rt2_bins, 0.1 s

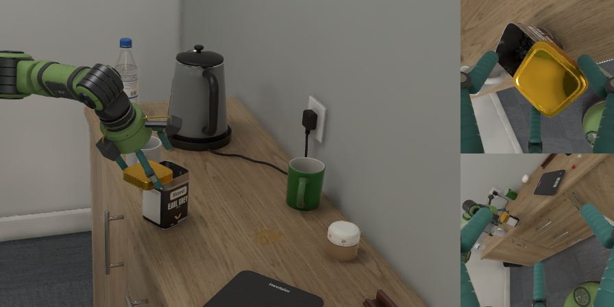R 440 -40 337, 45 84 -30, 81 -52 -25, 102. L 351 604 144, 5 53 -85, 82 -50 -26, 94. Camera 1235 -386 805, -52 74 -43, 80 60 6

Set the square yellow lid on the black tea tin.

0 128 128 128 128 128 128 0 128 128 124 128 128 128 106
